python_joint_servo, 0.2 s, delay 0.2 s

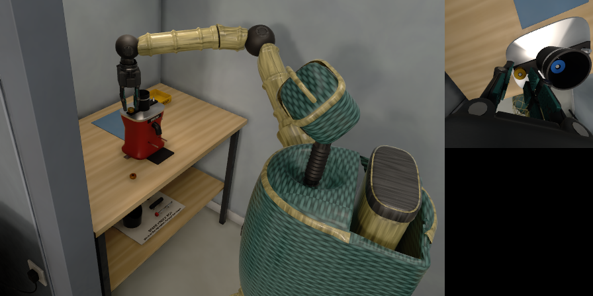R joints 135 42 47 90 122 82 83, 792 -317 248, 0 0 -100, -76 -65 0, 31. Torso joints 470. Base. Camera 58 809 991, 24 -79 -57, -93 -35 10
arm.servo_j([2.354, 0.735, 0.820, 1.568, 2.125, 1.434, 1.444])
arm.gripper.move(0.031)
torso.move(0.470)
base.move(0.000, 0.000, 0.000)

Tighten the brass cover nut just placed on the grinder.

arm.servo_j([2.285, 0.775, 0.937, 1.565, 2.060, 1.497, 0.607])
